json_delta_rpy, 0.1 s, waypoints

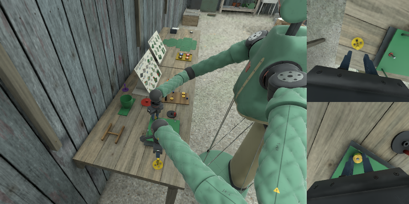R 662 69 61, 0 -1 -100, -65 -76 0, 25. L 566 396 140, 0 -1 -100, 9 -100 1, 36. Base. Camera 484 890 944, 17 -73 -66, -97 -24 2

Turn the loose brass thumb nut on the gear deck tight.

{"right": {"position": {"x": 0.5, "y": 0.2, "z": 0.6}, "rotation": {"roll": 0.4, "pitch": -0.2, "yaw": -39.0}, "grip": 0.00}, "left": {"position": {"x": 0.6, "y": -0.2, "z": -0.4}, "rotation": {"roll": -0.1, "pitch": -0.3, "yaw": 0.1}}, "base": {"forward": 0.0, "left": 0.0, "turn_left": -0.1}}
